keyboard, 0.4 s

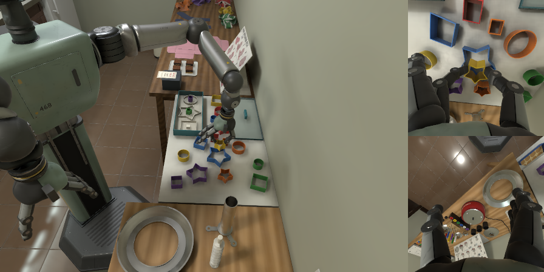R -310 540 288, 0 100 0, 62 0 79, 126, tips 0 -75 145, 23 74 147, 0 74 147, -23 74 147. L 113 799 779, -8 100 -1, 100 8 -4, 27, tips 0 24 145, 23 -94 136, 0 -21 147, -23 -94 136. Base. Camera 896, 3 70 71, 100 -5 0

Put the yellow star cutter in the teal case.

L> a37 f1 w80 q5 x15
